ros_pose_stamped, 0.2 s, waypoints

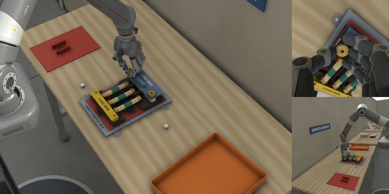R 579 173 952, 0 0 -100, 66 -75 0, 24, tips 0 -20 175, 30 14 175, 0 27 178, -30 15 176. Base. Camera 136 -1093 2293, 25 61 -75, 91 -42 -4
pose: {position: {x: 0.5792, y: 0.1735, z: 0.9525}, orientation: {x: -0.936, y: -0.351, z: 0.000, w: 0.001}}
gripper: {position: 0.0238}
thumb: {thumb_x: 0.0000, thumb_y: -0.0199, thumb_z: 0.1748}
index: {index_x: 0.0303, index_y: 0.0137, index_z: 0.1755}
middle: {middle_x: 0.0000, middle_y: 0.0271, middle_z: 0.1784}
ring: {ring_x: -0.0303, ring_y: 0.0151, ring_z: 0.1759}
base: {forward: 0.0000, left: 0.0000, turn_left: 0.000}

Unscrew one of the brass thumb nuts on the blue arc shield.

pose: {position: {x: 0.5800, y: 0.1716, z: 0.9524}, orientation: {x: -0.816, y: -0.578, z: 0.000, w: 0.001}}
gripper: {position: 0.0091}
thumb: {thumb_x: 0.0000, thumb_y: -0.0088, thumb_z: 0.1705}
index: {index_x: 0.0303, index_y: 0.0139, index_z: 0.1753}
middle: {middle_x: 0.0000, middle_y: 0.0150, middle_z: 0.1753}
ring: {ring_x: -0.0303, ring_y: 0.0150, ring_z: 0.1760}
